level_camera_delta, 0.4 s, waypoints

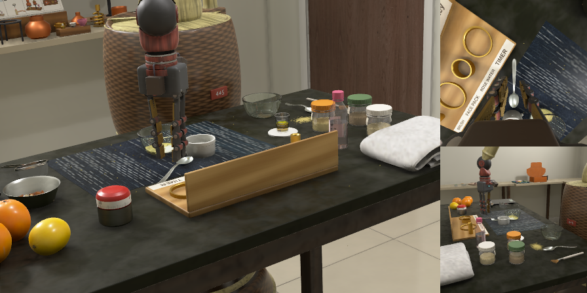R -137 481 1447, 0 100 -1, -93 0 36, 29. Camera 540, -2 32 95, 100 6 0

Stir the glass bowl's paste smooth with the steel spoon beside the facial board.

R500527500500505500500
